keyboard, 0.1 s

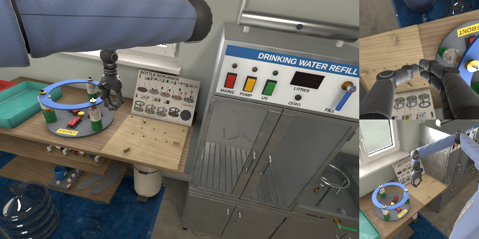R -279 552 861, 0 100 -1, -89 1 46, 0, tips 0 -12 176, 15 9 177, -15 13 178. Base. Camera 760, 7 57 82, 99 -11 0

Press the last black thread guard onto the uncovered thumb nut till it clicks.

> a18 r9 w12 x1
